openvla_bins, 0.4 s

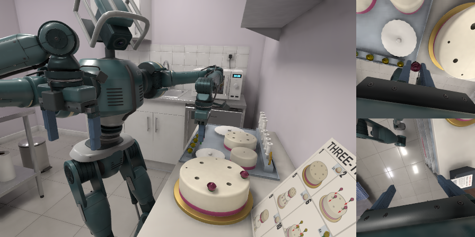R -235 47 440, -4 95 30, 94 13 -30, 110. L 95 76 795, -3 95 31, -28 29 -92, 24. Base. Camera 438, 4 -95 -30

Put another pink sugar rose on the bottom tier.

128 128 128 128 128 128 255 102 141 61 127 126 127 41 128 128 128
